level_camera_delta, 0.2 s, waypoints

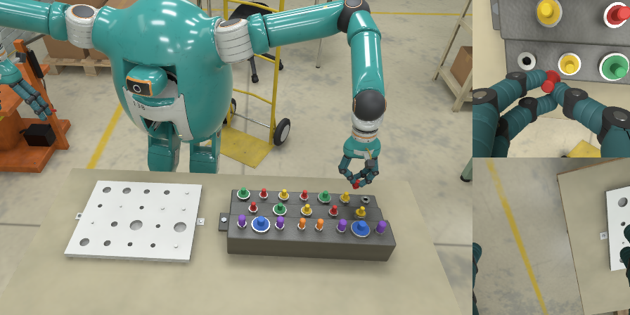R -579 554 774, 0 100 0, 97 0 -23, 126, tips 0 -75 146, 12 74 147, -12 74 147. L 327 705 658, 9 99 -6, -99 9 6, 0, tips 0 8 145, 12 -12 148, -12 -1 143. Base. Camera 830, 0 69 73, 100 0 0

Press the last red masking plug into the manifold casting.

R500500500i500500500m500500500 L535502502501500499500t500489495i500519491m500504498 B500500500
